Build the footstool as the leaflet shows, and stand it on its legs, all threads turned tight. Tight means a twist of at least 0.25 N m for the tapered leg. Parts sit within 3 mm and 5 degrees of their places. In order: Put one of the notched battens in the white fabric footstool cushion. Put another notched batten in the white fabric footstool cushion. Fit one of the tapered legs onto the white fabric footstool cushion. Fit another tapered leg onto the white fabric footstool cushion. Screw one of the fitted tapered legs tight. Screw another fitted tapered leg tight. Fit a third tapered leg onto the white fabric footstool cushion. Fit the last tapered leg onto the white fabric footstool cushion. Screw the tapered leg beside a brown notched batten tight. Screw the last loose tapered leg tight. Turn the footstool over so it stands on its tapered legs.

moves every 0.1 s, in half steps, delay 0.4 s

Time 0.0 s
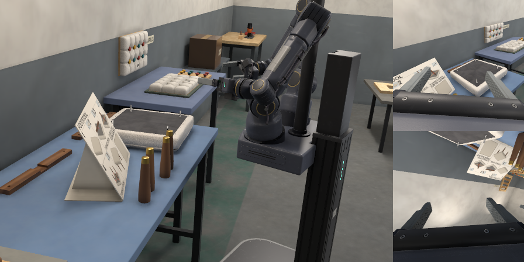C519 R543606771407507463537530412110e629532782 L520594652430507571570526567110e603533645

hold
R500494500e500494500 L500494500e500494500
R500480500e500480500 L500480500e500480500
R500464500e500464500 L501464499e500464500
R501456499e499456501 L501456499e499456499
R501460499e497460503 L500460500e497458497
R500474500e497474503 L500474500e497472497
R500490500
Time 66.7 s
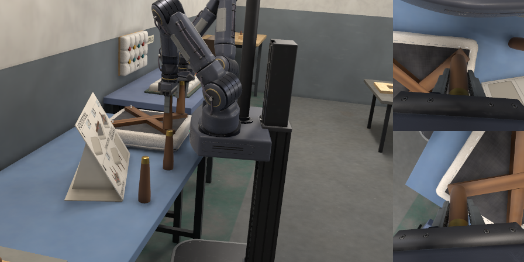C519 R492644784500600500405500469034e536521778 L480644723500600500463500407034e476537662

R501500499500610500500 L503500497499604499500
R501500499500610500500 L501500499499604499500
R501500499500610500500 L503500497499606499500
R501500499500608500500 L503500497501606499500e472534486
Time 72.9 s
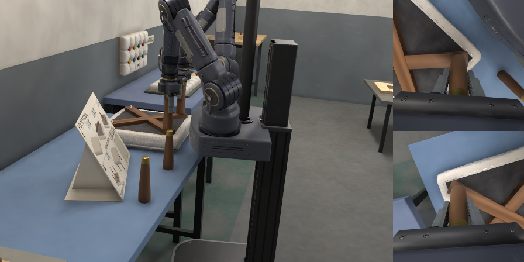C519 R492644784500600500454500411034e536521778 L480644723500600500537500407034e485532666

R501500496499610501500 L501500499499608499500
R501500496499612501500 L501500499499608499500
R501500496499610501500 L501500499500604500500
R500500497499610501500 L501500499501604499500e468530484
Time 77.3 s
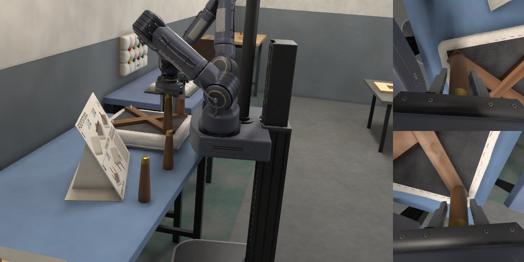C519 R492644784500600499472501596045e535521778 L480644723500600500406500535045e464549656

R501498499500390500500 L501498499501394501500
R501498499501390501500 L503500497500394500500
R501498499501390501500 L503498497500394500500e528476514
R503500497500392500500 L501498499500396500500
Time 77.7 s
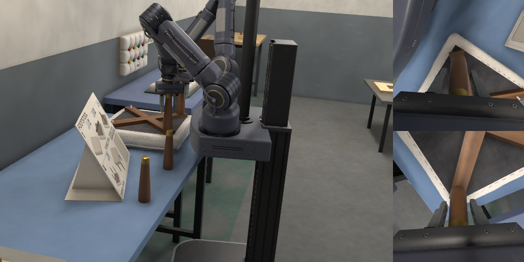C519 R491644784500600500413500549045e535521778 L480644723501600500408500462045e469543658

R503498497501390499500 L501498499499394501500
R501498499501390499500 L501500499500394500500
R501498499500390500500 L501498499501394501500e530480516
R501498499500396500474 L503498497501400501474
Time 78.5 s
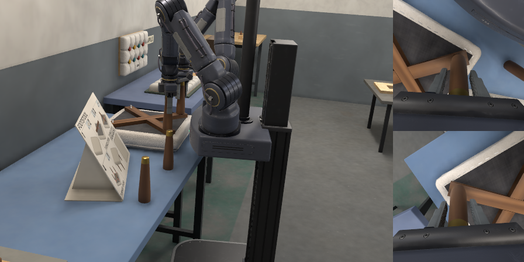C519 R491644784500600500450500414045e535521778 L480644723500600500532500405045e482533665

hold
hold
hold
hold
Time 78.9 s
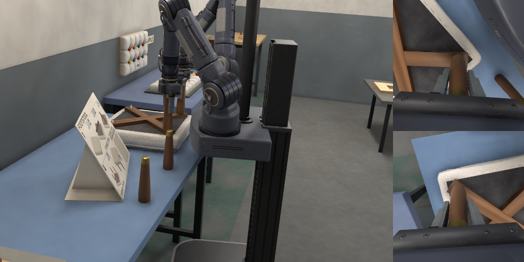C519 R492644784500600500471500404034e535521778 L480644723500600500553500415034e485531667

R501500499500544500500 L501500499500544500500
R501500499500590500500 L501500499500586500500
R501500499499614501500 L501500499500608500500
R501500499499614501500 L501500499500610500500e462526479
R501500499499614501500 L501500499500610500500
R501500499499614501500 L501500499500610500500
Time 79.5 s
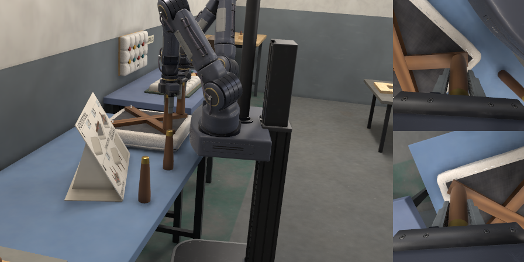C519 R492644784500600500453500412034e535521778 L480644723500600500535500406034e484532666

R501500499499612501500 L501500499500608500500
R501500499499614501500 L501500499500610500500
R501500499500614503500 L501500499500610500500e463532483
R501500499500616503500 L501500499500610500500
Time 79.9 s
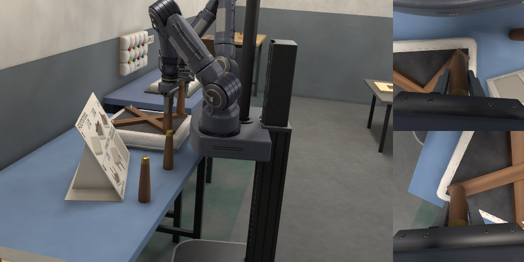C519 R492644784501600500404501474034e535521778 L480644723500600500459500409034e477537662

R501500499501616501500 L501500499499610499500
R501500499501614501500 L503500500499610499500
R501500499501616501500 L503500500501612499500e470536487
R501500499501614501500 L503500500501610499500
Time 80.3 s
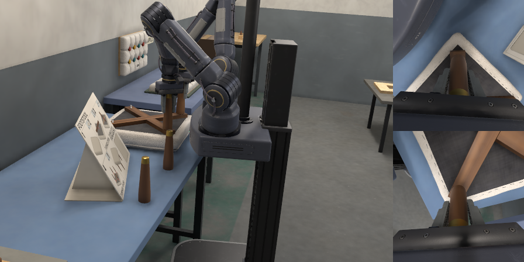C519 R492644784501600500414501552034e535521778 L480644723500600500407500465034e470542659

R501500499501612501500 L503500500501608499500
R501500499501616501500 L503500500500612497500e473538490
R501500499501614501500 L503500500499610499500
R501500499500616500500 L504500499499612499500
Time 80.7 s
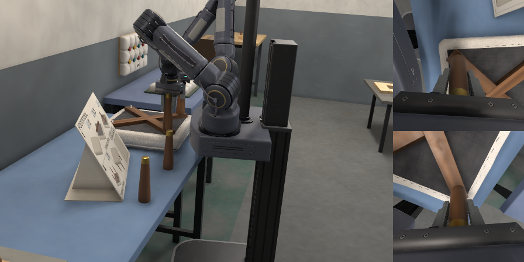C519 R492644784501600500478501597034e535521778 L480644723499600500408500540034e465548656

R501500499500614500500 L504500499499610499500e479536493
R501500499500616500500 L504500499499612499500
R501500499500614500500 L504500499499612499500
R501500499500616500500 L504500499499612499500e482534496
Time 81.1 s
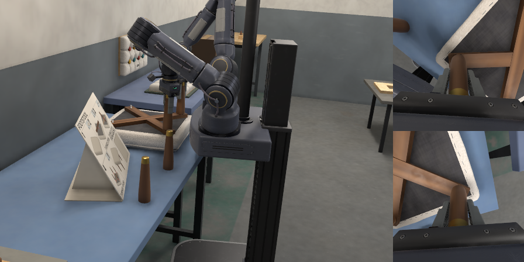C519 R492645784500600500555500584034e535520778 L480644723499600500462500593034e460555654

R501500499500616500500 L504500499499612499500
R501500499500614500500 L504500499499608499500
R501500499500620503500 L501500499500612500500e486534497
R501500499500608503500 L503502497500604500500
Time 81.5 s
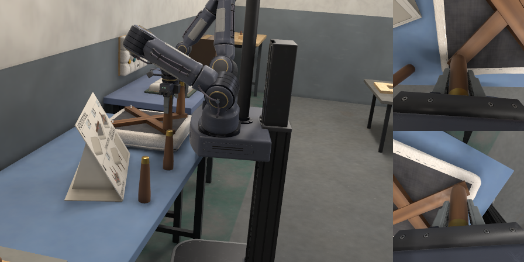C519 R492645784500600500598500517034e535521777 L480644723499600500540500592034e456561653

R501502499500562500500 L503502497500560500500
R501502499500508500500 L503502497500508500500
R501502499500488500500 L501502499500490500500
hold
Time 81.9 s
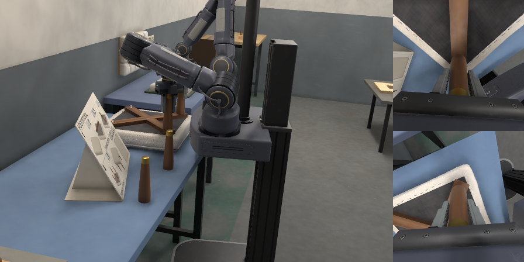C519 R492644784500600500582500442036e534520777 L480644723500600500592500539035e453567652

L503502497
hold
R501502499500500500500 L503502497500500500500
R501502499500530500500 L503502497500532500500
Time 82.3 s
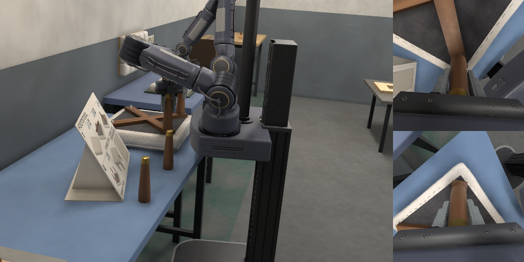C519 R492644784500600500573500432034e535520777 L480644723500600500596500528034e452569652

R501502499500560500500 L503502497500562500500e493522501
R501502499500554500500 L503502497500554500500
L501502499500526500500
R503502500500508500500
hold
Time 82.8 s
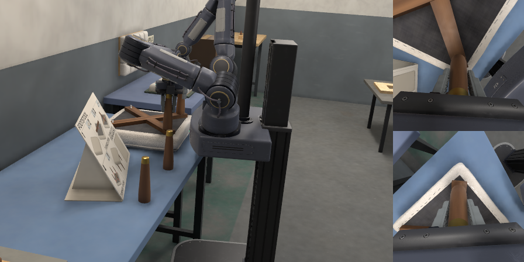C519 R491644784500600500559500420035e534520777 L480644723500600500600500508035e452570652

L504502499
R511502506500504500500 L508502506
R520502514 L514502514500504500500
R532502527500506500500 L523502528500506500500
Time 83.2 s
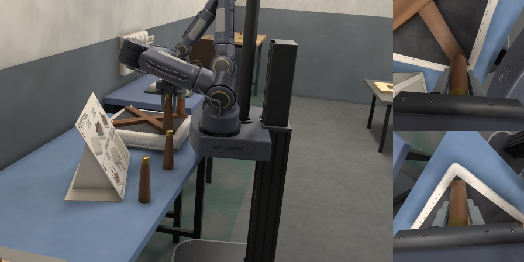C519 R491644784500600500550500414034e534520777 L480644723500600500600500498034e451572651

R542502537501506499500 L530502538500508500500
R547502541501506499500 L532502544500508500500
R544502538503504497500 L530502541501508499500
R537502534503504497500 L525504534
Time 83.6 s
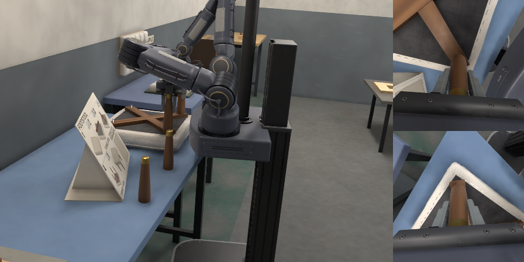C519 R492644785499600499549500413034e535520777 L480644724500600500600500498034e452571653

R531502526 L520504528503506500500
R521502516501502499500 L514504517
hold
R508502506
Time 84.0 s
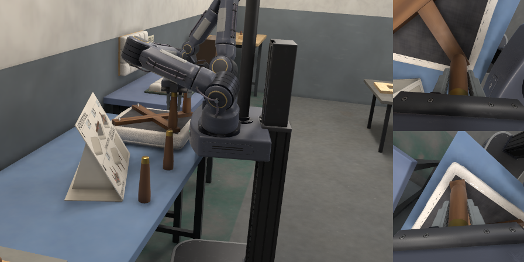C519 R499644792499600499546500411034e539520776 L485644732500600499600500494034e453571662

hold
hold
R508502506503500497528 L504504504501502499528
hold
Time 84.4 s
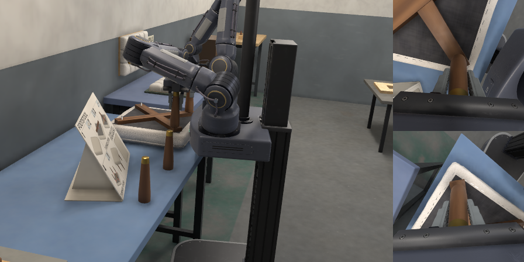C519 R502644794499600499544500410034e540520776 L487644734500600499600500492034e454571666

hold
hold
L504502501
hold
R501494496 L503496497
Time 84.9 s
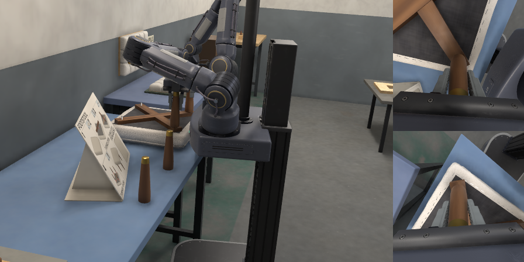C519 R502645795499600500544500410042e540520776 L487644734500600499600500492034e454571666

R501480496 L501482499
R501462499 L501464499e503488494
R501436499 L501436499e507476490
R501418499 L501418496e511466489
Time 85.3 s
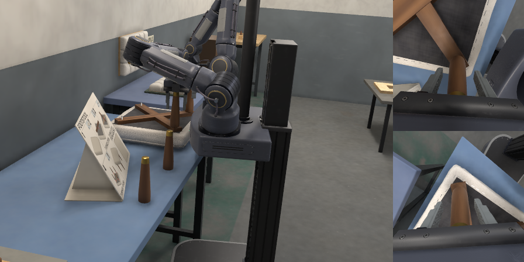C519 R503645795500600500544500410062e540520776 L488645735500600500600500491062e454572666

R503406497e581506462 L503406497e516456487
R503410497 L503410497e517458492
R501428499 L501428499e514468494
R501448499 L501450499e510480496
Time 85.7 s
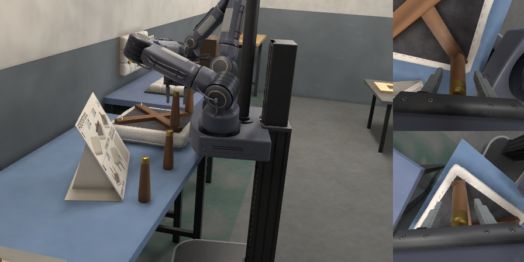C519 R502635795500600501544500410062e549520773 L487635735500600500600500492062e454569665

R501472499 L501474499
hold
L501498499
hold
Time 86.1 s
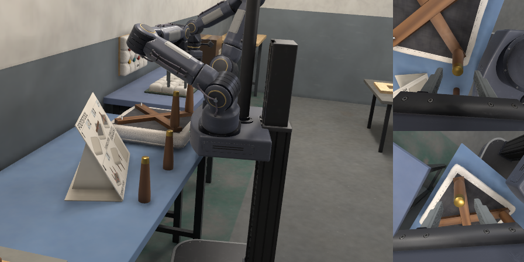C519 R502619795500600501544501410062e563521766 L487619735500600500600500491062e457561663

hold
hold
hold
hold
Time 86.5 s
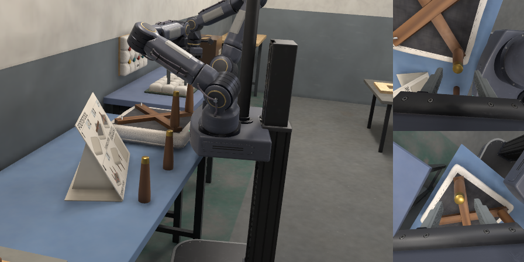C519 R502617795500600500544500410062e565522765 L487617735500600500600500491062e458560663

hold
B497500499
B487501495
B472503489
B457505483
B447506478
B439506475
B438506475
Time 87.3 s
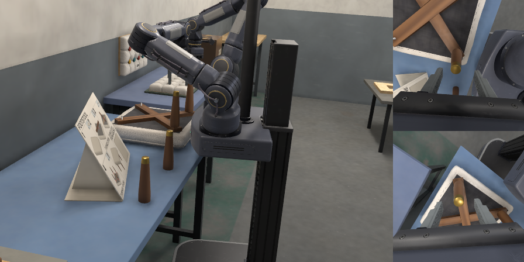C519 R506617795501600500544500410062e568522765 L490617735501600500600499491062e460560663

R499500499 L497500497 B440506476
B444506477
B453505481
B466504486
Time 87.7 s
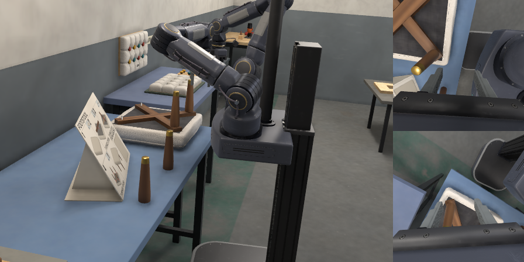C519 R536617794500600500538500407062e593522760 L516616735500600500599500484062e478559665

B481502492
hold
hold
hold
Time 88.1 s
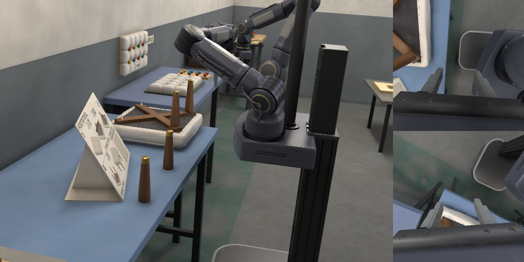C519 R563617790500600500532500405062e618522753 L540616732500600500598500478062e499560665

hold
hold
hold
hold
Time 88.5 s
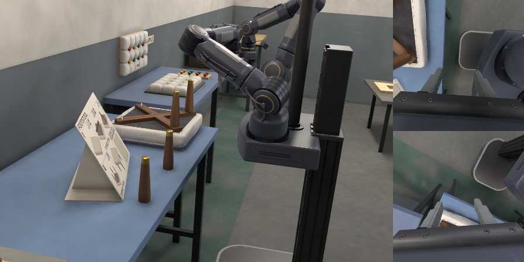C519 R566617790500600500531500405062e624522751 L542617732500600500597500478062e503560665

hold
R494500486500488500500 L494502486500488500500
R485504473500474500500 L487504470500474500500
R470508453500452500500 L473508448500454500500
R459512436500434500500 L462512428500436500500
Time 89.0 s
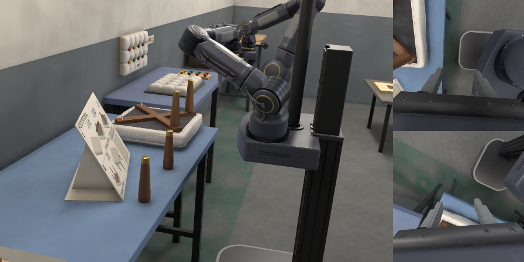C519 R566617790500600500531500405062e624522751 L542617732500600500597500478062e503560665

R448514419500416500500 L452516409500418500500e495478393
R441516409500408500500 L447518398500408500500e503476378
R437518402500400500500 L442522391500400500500e516470369
R438518404499400501500 L444520390500400500500e533468371
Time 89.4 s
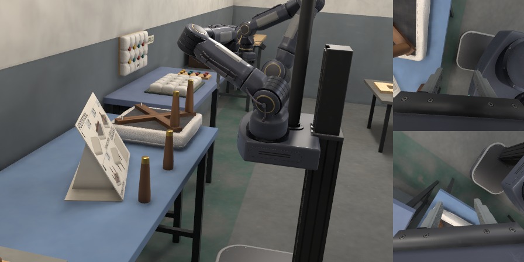C519 R561618784500600500553500415062e623522755 L538618725500600500600500501062e502556653

R438518404499398501500 L444520390499398501500e547468377
R437518402499400501500 L442520391499398501500e558468386
R435516404500400500500 L442520394500400500500
R434518402499398501500 L442520391500398500500
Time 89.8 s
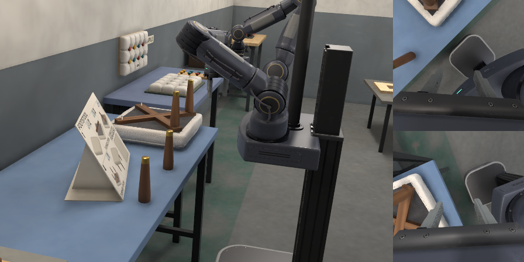C519 R551621768500600501591500458062e617522761 L529622707501600500583499555062e503552634

R434518402499398501500 L444520390499398501500
R437518405499400501500 L444518392499400501500
R435518404500400500500 L444518392500400500500e574476455
R435518401500398500500 L441518392500398500500e564482465
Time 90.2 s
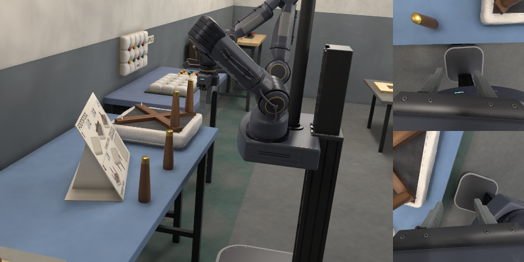C519 R536626746500600501593499538062e592520766 L515627682500600501516499599062e519544605

R435518401499398501500 L442518394499400499500e551486478
R435518401499398501500 L444516392497398500500e541488485
R435518404499400501500 L444516392499400501500
R434518402499400501500 L442516394499400501500
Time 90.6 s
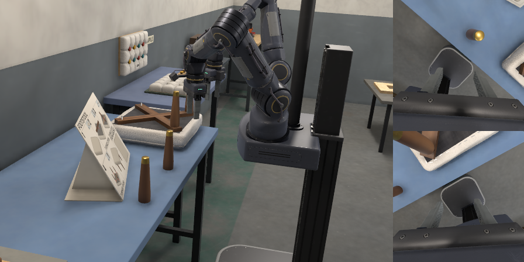C519 R524629728500600500552500585062e574521763 L504630662500600500454500589062e532539596

R435518401500398500500 L441516392499398501500
R437518402501400501500 L442516394499400501500
R437518402500400503500 L444516395500400500500
R435518404499400501500 L444516395500400500500e483524480
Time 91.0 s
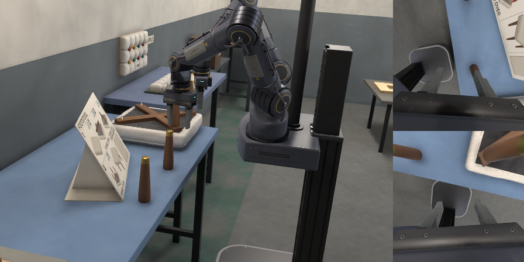C519 R511633708500600500483500599062e552528756 L492634640500600500407500537062e541537592

R442516414499410501500 L449514407500412500500e480526480
R452514429499424501500 L459512422497426500500e480524486
R466510449500444503500 L472508443497444500500
R477508466500462503500 L482506465499462501500
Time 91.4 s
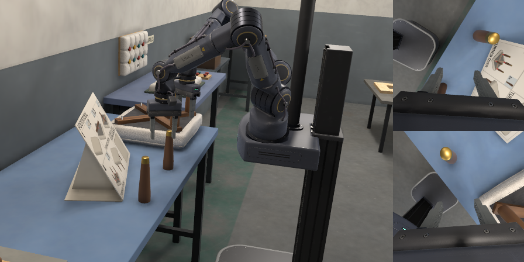C519 R497637687500600500422500562062e533541745 L480638618500600501406500465062e541538590

R490502484499480501500 L492502483499482501500
R499500496
R501498501500500500500 L501496501500500500500
hold
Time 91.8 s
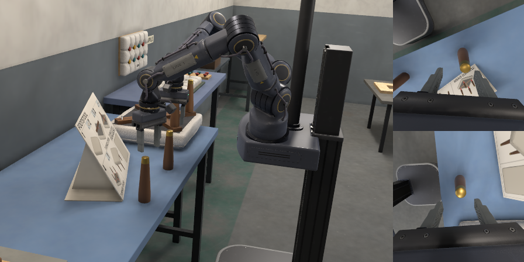C519 R486641671501600500401501513062e523553735 L471641601501600500438501422062e537543587

L501498501
hold
hold
R504498504 L504498504
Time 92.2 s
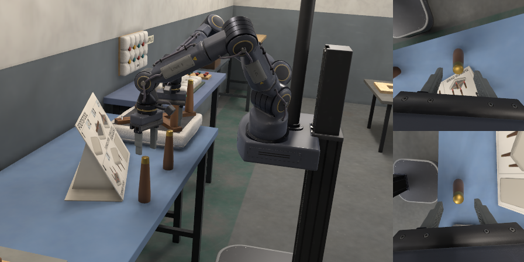C519 R485641669500600500400500504062e522555733 L470641598500600500445500417062e537544587

R504498507 L504498507
hold
hold
hold
R503516500 L500514500
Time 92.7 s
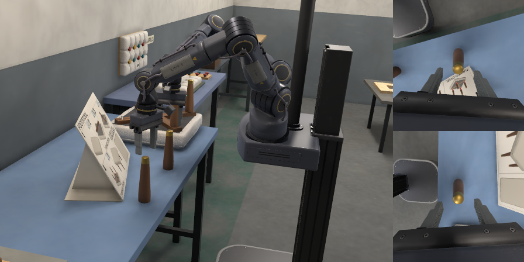C519 R485641669500600500400500504062e522555733 L469642598500600500445501417062e537544587

R501536499 L497534500499500501500
R501562499 L497560500
R501578501e477542491 L500576500
R503584503e476546490 L504582501
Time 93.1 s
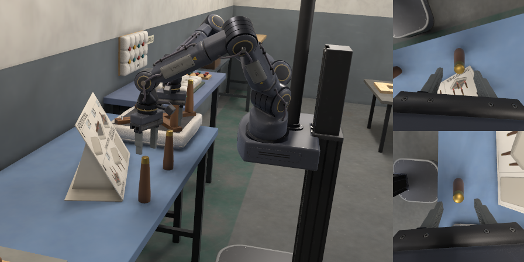C519 R485641670500600500400500504062e522555734 L470642599500600500445500417062e537544587

R503574503e480542489 L504574501
R503554503e487530490 L503552503
R504536501500500500460e492522491 L503536503500502500460
R501518501500500500460e494514494 L501518501500500500460
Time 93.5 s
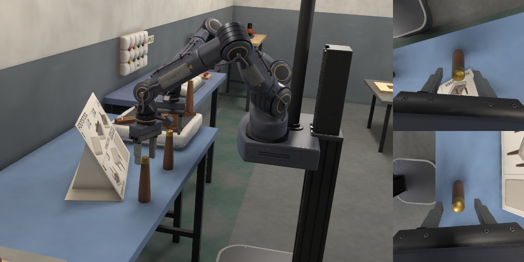C519 R485653669500600500400500504062e519560732 L469653599500600500445500417062e532549585

R500506500499500501460e497508497 L503506500499500501460
R501502501e499504499 L501500501500500503465
R503498503500500500470e499502499
Re499502499 L501498501500500500500
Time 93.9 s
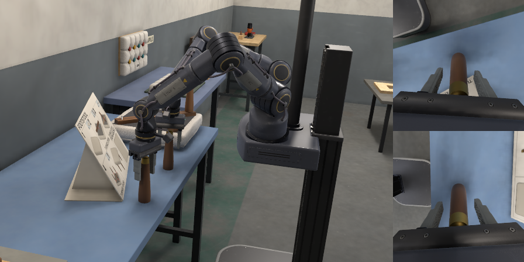C519 R485665670501600500400501504062e516567730 L469665599500600500444500417062e527556583

hold
hold
hold
R503498500
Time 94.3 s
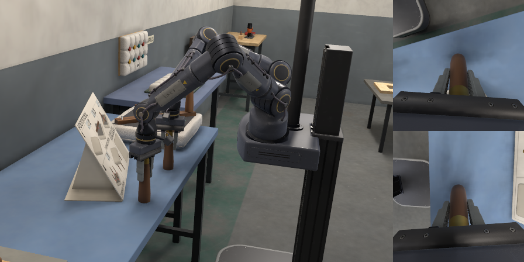C519 R485666670500600500400500504034e516567730 L469666599499600500444500417034e527556583

hold
hold
hold
hold
hold
